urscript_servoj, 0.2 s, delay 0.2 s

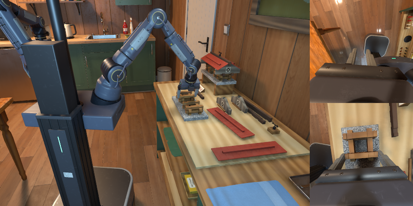R joints 52 27 -31 98 45 48 -125, 243 -596 81, 36 10 -93, 26 -97 0, 99. L joints 20 -7 9 114 -20 70 -5, 316 326 283, 0 0 -100, 0 -100 0, 29. Torso joints 539. Base. Camera -945 -525 610, 89 10 -44, 10 -99 -1
servoj([0.9069, 0.4789, -0.5455, 1.7089, 0.7805, 0.8409, -2.1749]) # right
rq_move(25) # right
servoj([0.3426, -0.1219, 0.1554, 1.9821, -0.3450, 1.2293, -0.0821]) # left
rq_move(188) # left
set_torso([0.539])
set_base([0.000, 0.000, 0.0000])

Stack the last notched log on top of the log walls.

servoj([0.9068, 0.4807, -0.5454, 1.7080, 0.7796, 0.8414, -2.1732]) # right
rq_move(0) # right
set_base([0.000, 0.000, 0.0001])
